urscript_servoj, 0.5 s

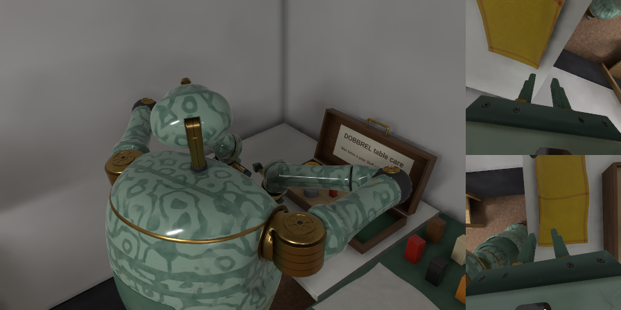R joints 95 23 -101 126 86 -74 52, 365 25 70, 15 38 -91, 97 -23 6, 31. L joints 104 41 -109 126 112 -114 20, 413 219 70, 15 32 -94, -97 24 -7, 32. Torso joints 299. Base. Camera -436 -487 923, 66 50 -56, 56 -82 -7
servoj([1.6610, 0.4002, -1.7560, 2.1931, 1.4954, -1.2995, 0.9073]) # right
rq_move(183) # right
servoj([1.8133, 0.7168, -1.9002, 2.1927, 1.9465, -1.9911, 0.3533]) # left
rq_move(182) # left
set_torso([0.299])
set_base([0.000, 0.000, 0.0000])

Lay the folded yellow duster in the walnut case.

servoj([1.6501, 0.3765, -1.6931, 1.8918, 1.8388, -1.2697, 0.1764]) # right
rq_move(173) # right
servoj([1.8410, 0.7114, -1.8981, 2.1580, 2.0622, -1.8859, 0.5961]) # left
rq_move(175) # left
set_base([0.000, 0.000, 0.0003])
